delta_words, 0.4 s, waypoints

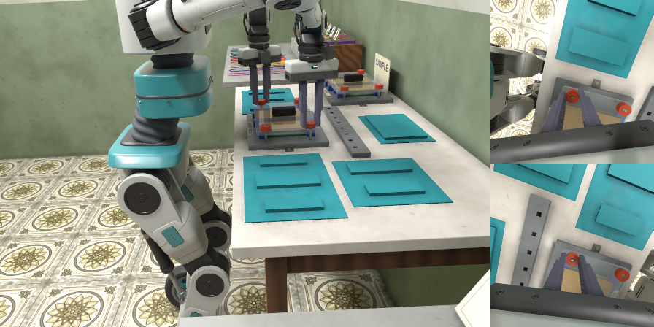R 158 372 1120, -1 100 0, -98 -1 -20, 27. L 33 372 1370, 0 100 0, 91 0 42, 28. Base. Camera 437, -2 40 92, 100 5 0

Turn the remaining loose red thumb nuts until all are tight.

R left 1 tipaway 0 open 11 L right 1 tipaway 0 open 11 B500500500
